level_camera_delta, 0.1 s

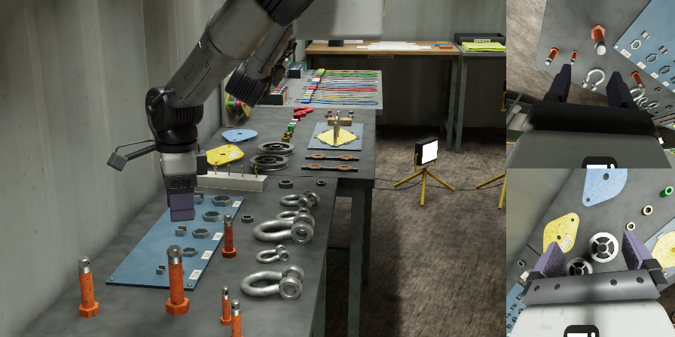R 25 365 2060, -36 85 38, 75 3 66, 94. L -131 389 1009, 0 100 0, -20 0 98, 59. Base. Camera 597, -1 31 95, 100 2 0

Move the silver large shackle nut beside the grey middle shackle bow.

R458485526505474497500 L500500500 B500500500
